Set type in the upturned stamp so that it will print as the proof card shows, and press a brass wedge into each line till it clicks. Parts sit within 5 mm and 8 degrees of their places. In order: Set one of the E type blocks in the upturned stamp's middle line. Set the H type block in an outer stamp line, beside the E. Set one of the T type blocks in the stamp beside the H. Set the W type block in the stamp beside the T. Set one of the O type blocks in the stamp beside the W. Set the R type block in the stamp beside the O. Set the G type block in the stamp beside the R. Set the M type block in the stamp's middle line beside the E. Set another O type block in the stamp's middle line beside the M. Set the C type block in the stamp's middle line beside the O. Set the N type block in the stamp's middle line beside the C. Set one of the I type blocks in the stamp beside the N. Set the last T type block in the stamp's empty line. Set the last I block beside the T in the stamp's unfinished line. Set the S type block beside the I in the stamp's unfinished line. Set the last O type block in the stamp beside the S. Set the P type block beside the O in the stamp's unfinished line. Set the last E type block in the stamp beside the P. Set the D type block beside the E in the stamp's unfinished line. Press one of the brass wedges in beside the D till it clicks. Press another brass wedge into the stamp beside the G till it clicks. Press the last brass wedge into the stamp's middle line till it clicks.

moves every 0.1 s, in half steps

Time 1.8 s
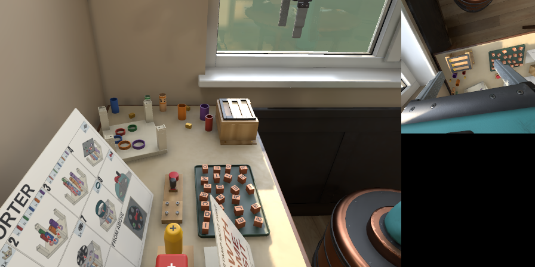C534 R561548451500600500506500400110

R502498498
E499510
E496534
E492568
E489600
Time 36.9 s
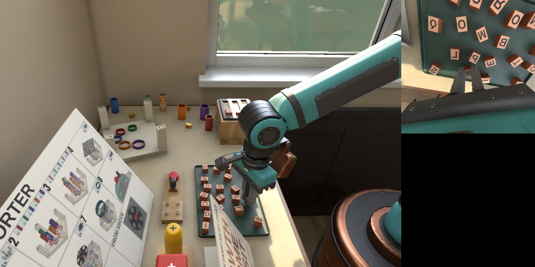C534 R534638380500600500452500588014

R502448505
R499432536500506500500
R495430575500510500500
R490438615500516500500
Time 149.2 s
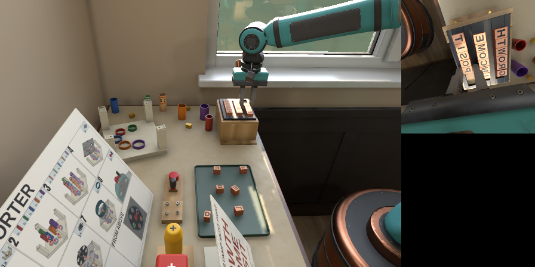C534 R544618473500600501400500496024

R502494498
R502474498
R500454492
R494444458500512500500
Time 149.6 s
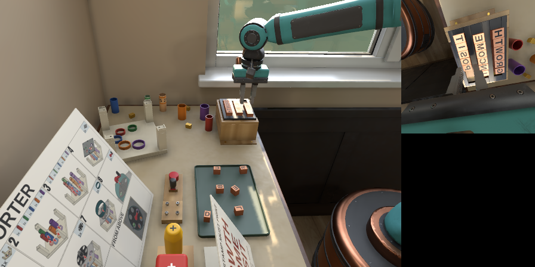C534 R543614472500600501400500496024

R487452415500528500503
R479478377500540500500
R476502356500548500500
R472522348500550500500
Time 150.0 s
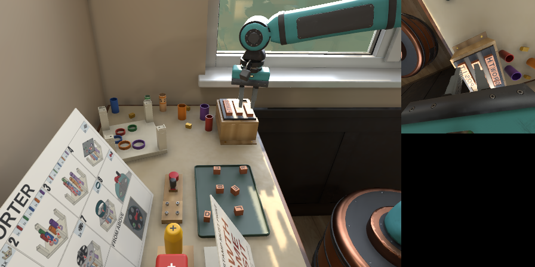C534 R540611457500600501401500515027

R471530347500552500500
R472536346498550500500
R472540347499550502500
R473542347498550501500
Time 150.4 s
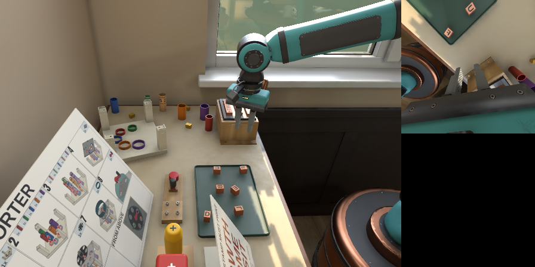C534 R535617429500600501411500546027

R473542349498550501500
R473542350498550501500
R474542352498550501500
R476542364498546501500
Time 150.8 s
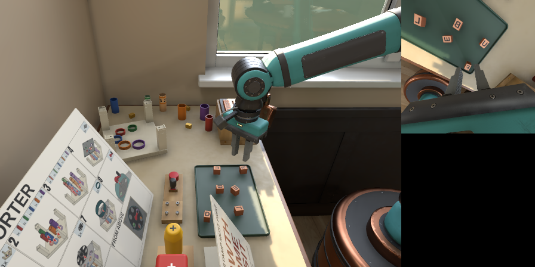C534 R530624404500600501428499569027

R479542383499540501500
R485540412497528500500
R491538444497518500500
R495528471497510500500
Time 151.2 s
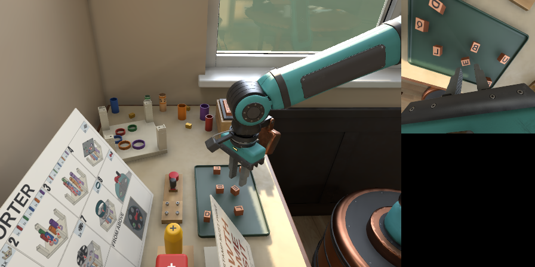C534 R528631390500600501440500580027

hold
hold
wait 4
R500498503
hold
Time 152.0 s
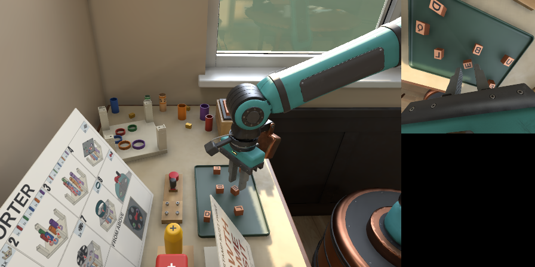C534 R527633389500600500441500581027

hold
hold
hold
R503506500
R503514500
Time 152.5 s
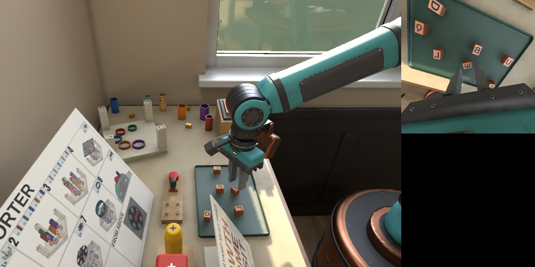C534 R527633389500600500441500581027

R503522500
R503522500
R502518501
R502512501
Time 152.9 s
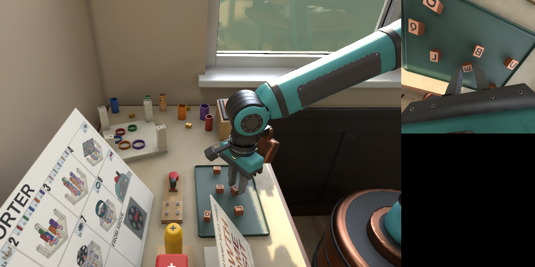C534 R528637389500600500441500581027

R502508501
R503504500500500500473
hold
hold
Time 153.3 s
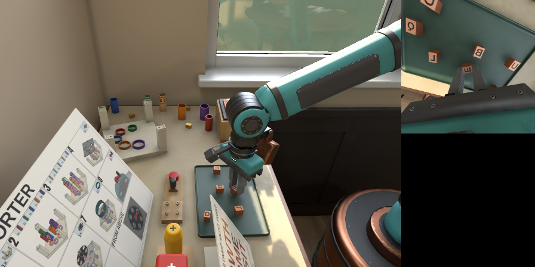C534 R528638389500600500441500581019

hold
R500492500
R500472500
R502446507500498500500
R508432536500488500500
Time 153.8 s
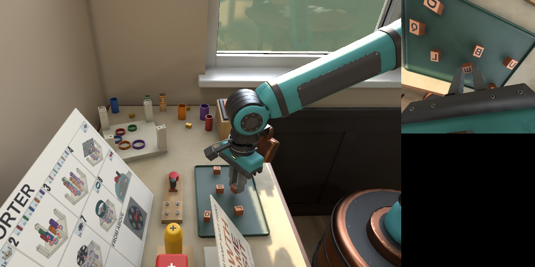C534 R527635389500600500441500580019

R515428573500478500500
R521436611500466500500
R526440638500458500500
R529446650501452501500
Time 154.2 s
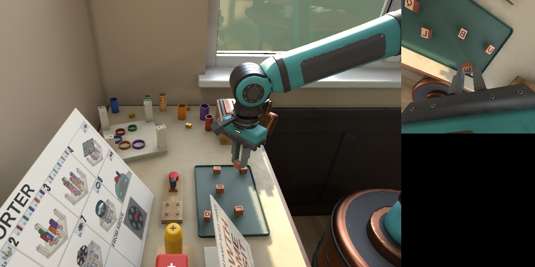C534 R530624404500600499428501570019

R530448657501450501500
R531448657503450500500
R531448658503450500500
R530448658503450501500
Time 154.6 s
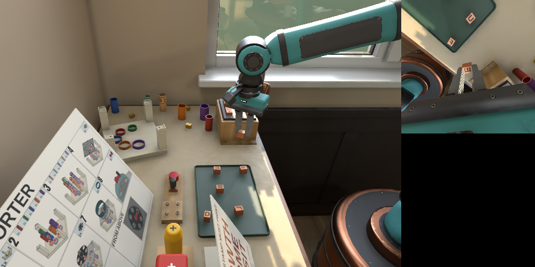C534 R535616430500600499412500547019

R532452659502450499500
R532464663502448499500
R532478663502448499500
R529492652502452499500
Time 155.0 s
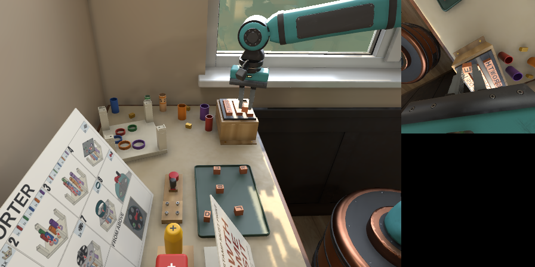C534 R540609456500600499402500519019

R526500635502458500500
R521512602502468500500
R515520571502476500500
R509520538
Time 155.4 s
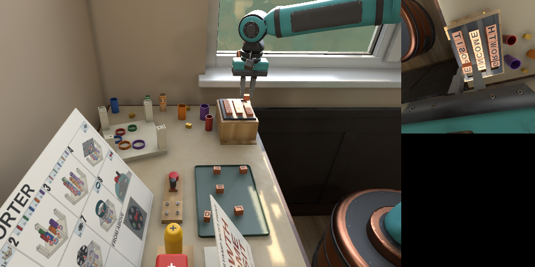C534 R543611475500600499400500499019

hold
hold
hold
hold
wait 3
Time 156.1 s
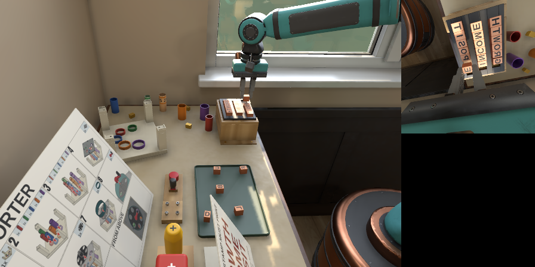C534 R543613478500600500400500496019

R502496496
hold
hold
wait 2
R502504500
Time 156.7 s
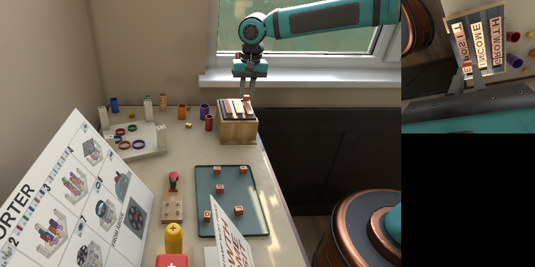C534 R543613477500600500400500496019

R502512500502498502500
R502518500
R500520498
R500518498502500500500
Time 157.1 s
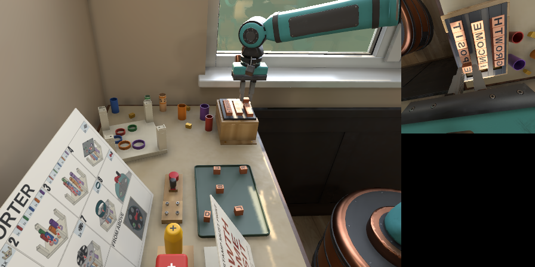C534 R543616477500600501400500495019

R502514498
R504508498
R506504498
R504504496
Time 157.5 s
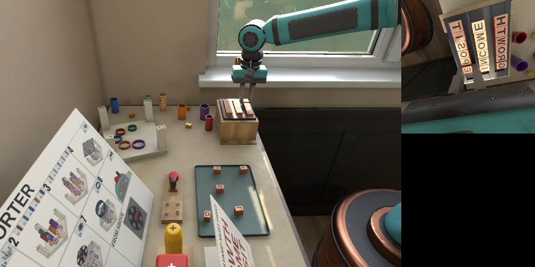C534 R544618477500600501400500495019

R502502496
R502502496
R500500496500500500510
R500500496500500500505
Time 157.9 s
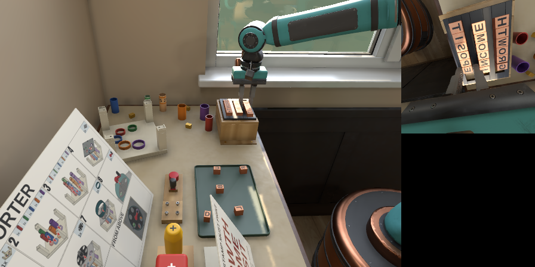C534 R544618477500600501400500495026

R502498498
hold
R502492498
R502474498
R498452490500498500500
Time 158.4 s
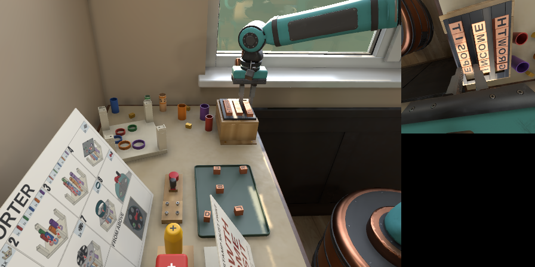C534 R544618477500600501400500495024

R486446455500484500500
R472454413500470500500
R459478373500456500500
R453496351500448500503
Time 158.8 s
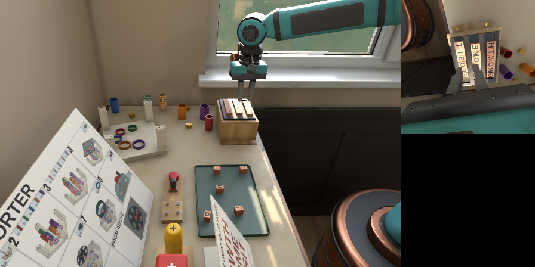C534 R540610466500600501402500482024

R450508342498444500500
R449508340498442499500
R448508340498442499500
R449508341498442499500
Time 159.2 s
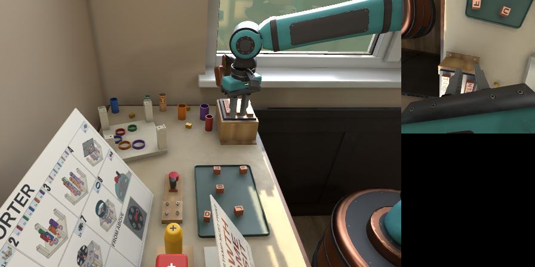C534 R531612440500600501412501452027

R448508341497442501500
R448508340497444501500
R449508339497444500500
R450510340497444500500
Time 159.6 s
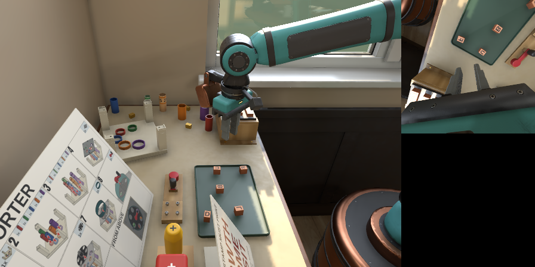C534 R522613414500600501433501426027

R449510341499442501500
R448508341498442501500
R448508343498442501500
R450510347497446499500
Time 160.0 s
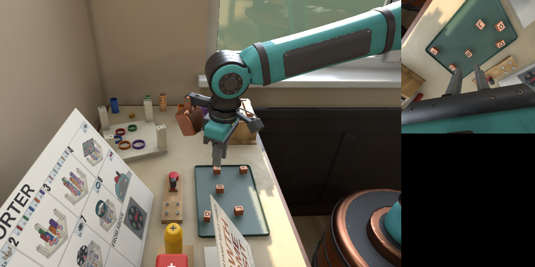C534 R514615388500600501460501408027

R455516365497452499500
R464530388498460501500
R476554426498474501500
R488578460498484500500
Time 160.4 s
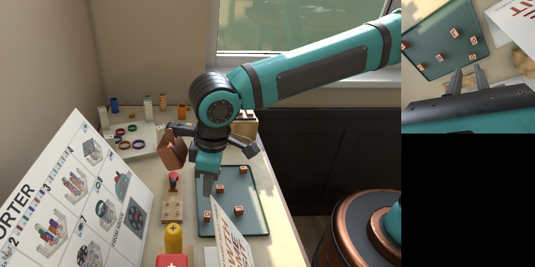C534 R507620368500600501484501401027

R495582485498494500500
R499570496
R502540500
R502518502
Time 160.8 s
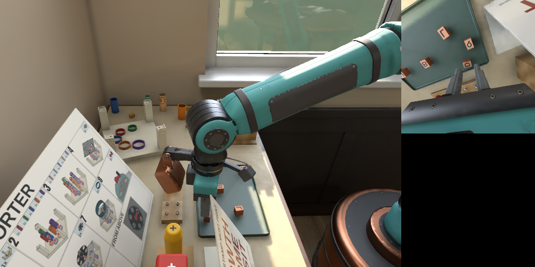C534 R506632366500600500486500401027

hold
hold
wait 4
R500496502
R501496504
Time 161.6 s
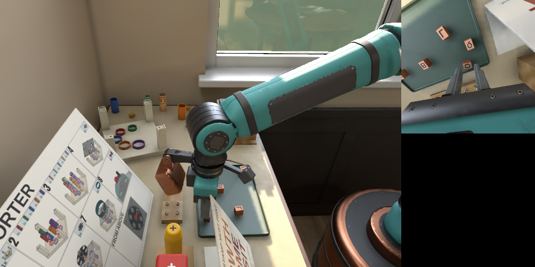C534 R506633366500600500486500401027

hold
hold
hold
R502506500
R502514500
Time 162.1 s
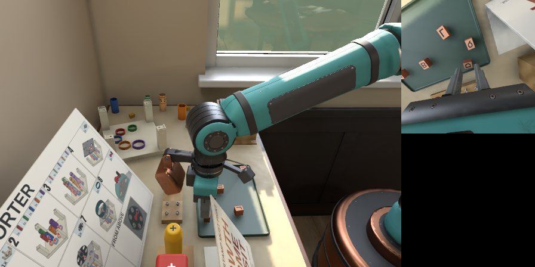C534 R506633367500600500486500401027

R502520500
R502522502
R502518502
R502514502
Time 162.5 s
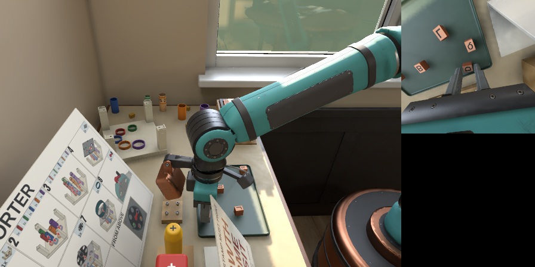C534 R506637367500600500486500401027

hold
R502504500500500500473
hold
hold
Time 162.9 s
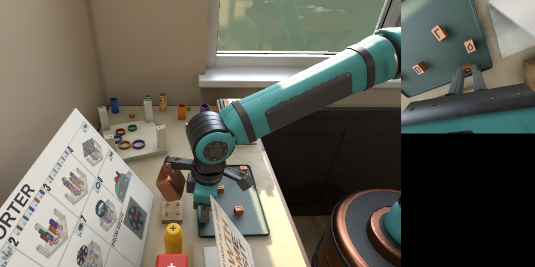C534 R506638367500600500486500401019

R500498502
R500494502
R500470502
R502442502
R503406504500502502500
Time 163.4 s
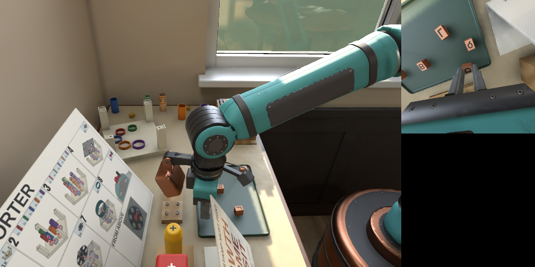C534 R506633367500600500486500401019

R505388509500504500500
R513396533500512500500
R521420562500522500500
R535450602500534500500
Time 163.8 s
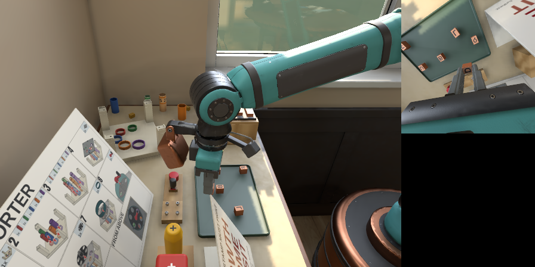C534 R508617373500600500478500402019

R544468632500544500500
R551478654500552500500
R554480661500556500500
R554484664500556500500
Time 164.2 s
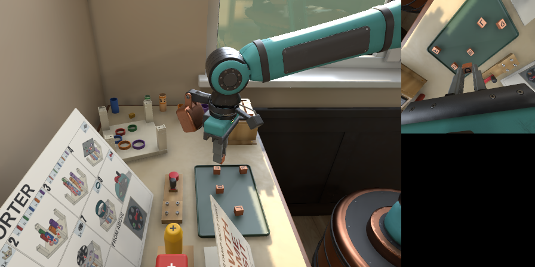C534 R515614394500600499455499411019

R554482663502556499500
R554484661502556499500
R555482660502556499500
R554484662503556500500
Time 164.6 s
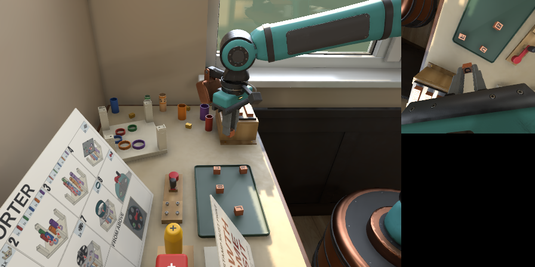C534 R524611424500600499426499433019

R556482662503556500500
R555486661503556500500
R554488662503556500500
R554490663503556499500
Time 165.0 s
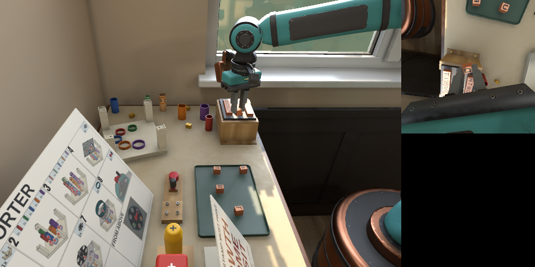C534 R533609450500600499409499459019

R554494663503556499500
R550498651503552499500
R544504635502546499500
R534514602502534498500
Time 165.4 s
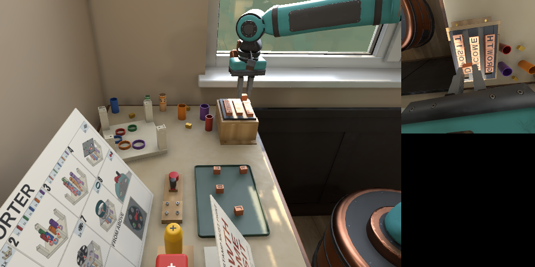C534 R540609472500600499401500485019

R525522571502524500500
R514518538
R507510517
R504502504500502500500
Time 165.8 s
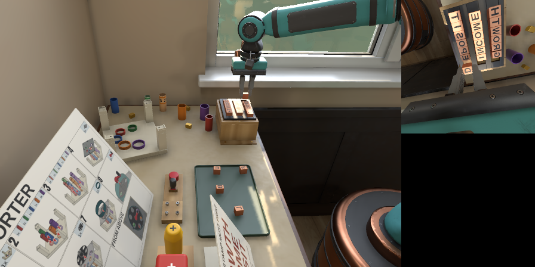C534 R543612482500600500400500495019

hold
R502498498
hold
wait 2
R502496494
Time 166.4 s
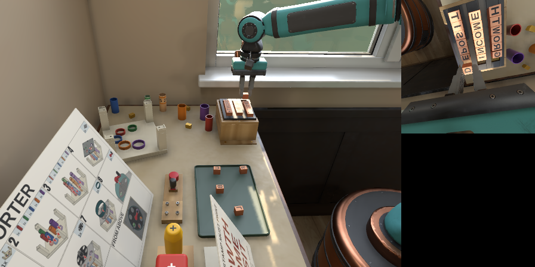C534 R543613482500600500400500495019

hold
hold
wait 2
R500504498
R500510498502500500500
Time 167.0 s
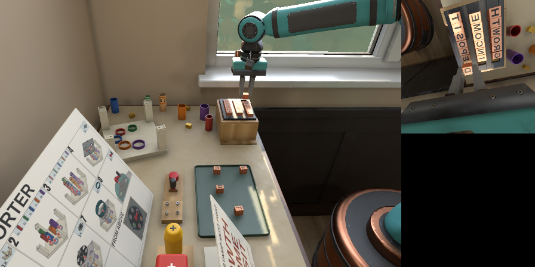C534 R543613481500600500400500495019

R500518498
R500520498
R502518498
R502514498
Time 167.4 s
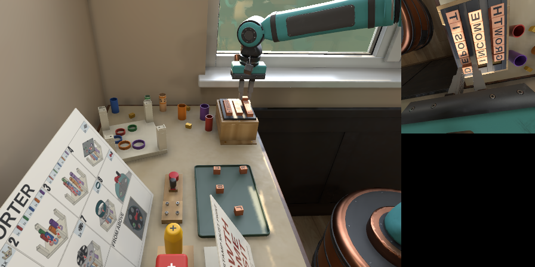C534 R543616481500600500400500495019

R504508498
R504504498
R504504496
R502504494
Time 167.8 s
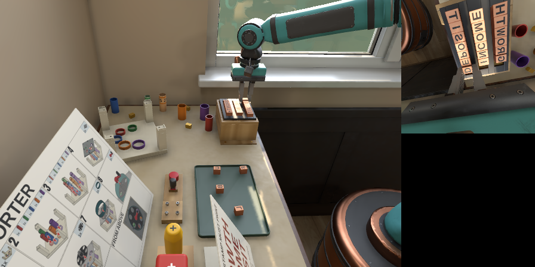C534 R543618481500600501400500495019

hold
R500500496500498500510
R500500498500500500505
R502496498
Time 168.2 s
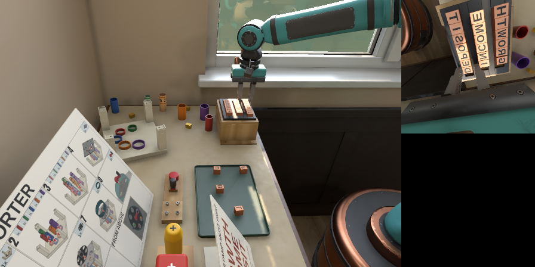C534 R543618480500600501400500495028

R502476498500500500500
R494452498500498500500
R452444502500488500500
R400452505500478500500
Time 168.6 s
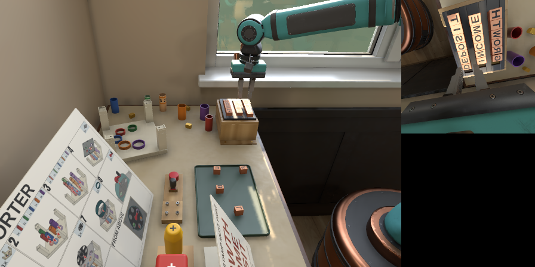C534 R543614480500600500400500495024

R357480507500468500500
R336500508500464500503
R331508506500462500500
R327506508500462502500
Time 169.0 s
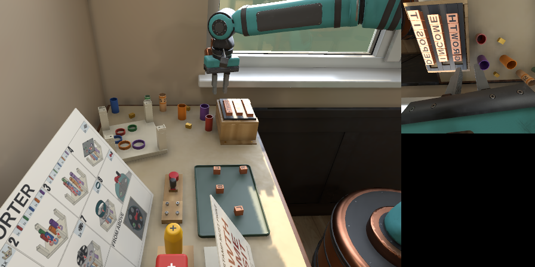C534 R520611482501600500403501477027

R327502507499462502500
R327500508499462502500
R328500507499462502500
R328500507499462502500
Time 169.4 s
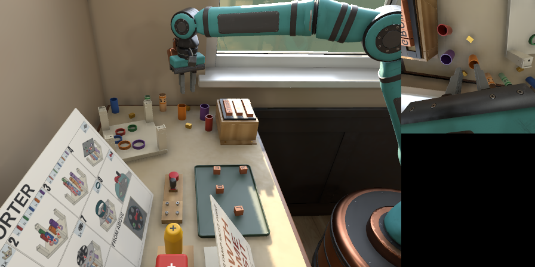C534 R488611483500600500411500454027

R334502507499464502500
R343504508500466500500
R354520507500468500500
R365546506500470500500
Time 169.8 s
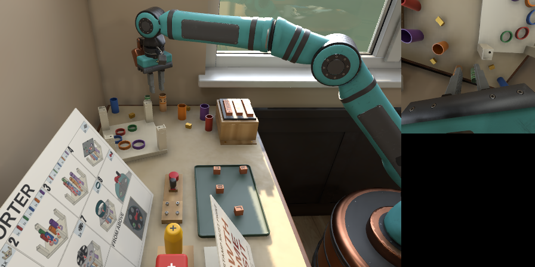C534 R464612485501600500420500439027

R381572505499474502500
R400592505499478502500
R425594504500484503500
R451582501501488501500
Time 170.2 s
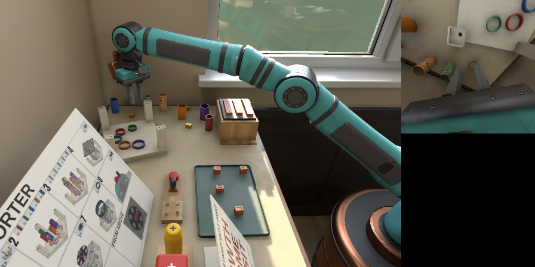C534 R443626486500600500431500427027

R475556499
R490528498
R499510499
hold
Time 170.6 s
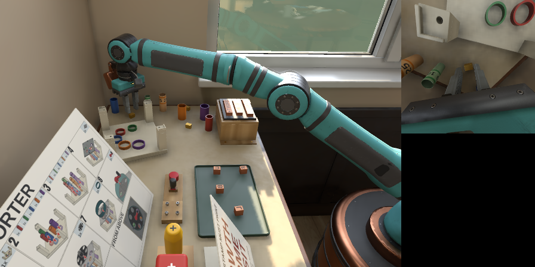C534 R440633486500600500433500426027

hold
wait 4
R504496499
hold
hold
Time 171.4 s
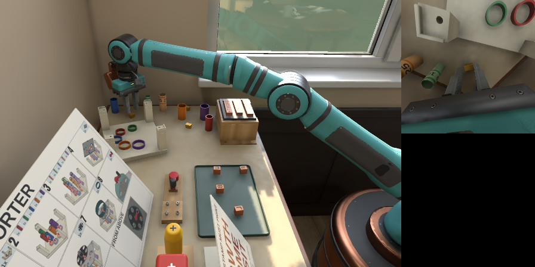C534 R440633486500600500433500426027

hold
R503504497500502500500
R502514496500506500500
R502520496
R502522496
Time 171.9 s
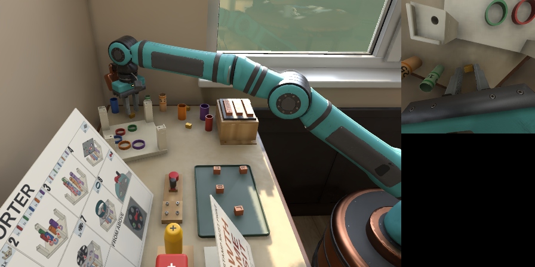C534 R440636486500600500432500427027

R501516499
R501512499
hold
R504504499500500500473
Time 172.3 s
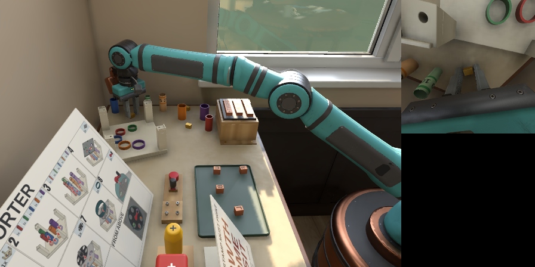C534 R440639486500600500431500427027

hold
hold
hold
R501492499
